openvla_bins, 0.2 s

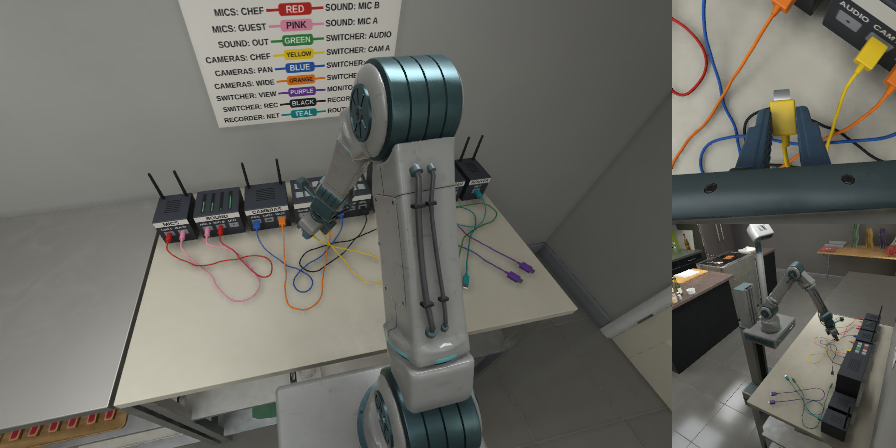R -75 23 840, -33 42 85, 62 -57 53, 20. Base. Camera 737, 0 -67 -74

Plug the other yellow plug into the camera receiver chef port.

96 131 129 130 152 155 0 128 128 128
